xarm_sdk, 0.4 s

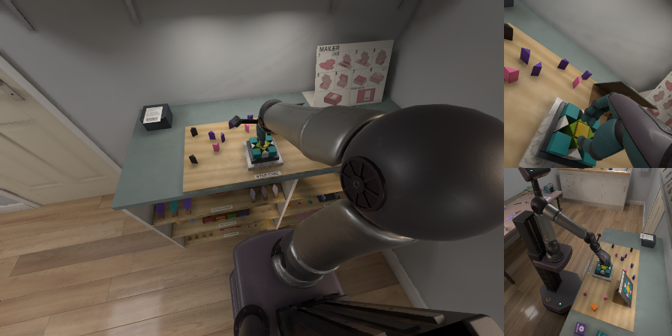R 479 2 928, 0 -2 -100, 99 -15 0, 24, tips 15 28 124, 24 66 126, 6 66 125, -10 40 66, -22 40 59. Base. Head -12 54. Camera 12 139 1418, 57 -12 -81, -20 -98 0
arm.set_servo_cartesian([479.5, 2.1, 928.1, 179.8, 1.0, 81.2])
arm.set_gripper_position(210)
arm.move_thumb(15.1, 27.5, 124.1)
arm.move_index(24.2, 66.4, 125.6)
arm.move_middle(6.4, 66.1, 125.4)
arm.move_ring(-10.1, 40.2, 66.3)
arm.move_little(-21.8, 39.7, 58.8)
base.move(0.0, 0.0, 0.0)
head.move(-11.7, 54.4)

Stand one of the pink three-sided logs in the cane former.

arm.set_servo_cartesian([581.1, 19.1, 927.2, 179.8, 0.5, 47.6])
arm.set_gripper_position(214)
arm.move_thumb(15.2, 27.7, 124.1)
arm.move_index(24.1, 66.5, 125.6)
arm.move_middle(6.4, 66.2, 125.3)
arm.move_ring(-10.2, 40.3, 66.3)
arm.move_little(-20.8, 38.7, 59.8)
base.move(-0.2, 0.1, 0.0)
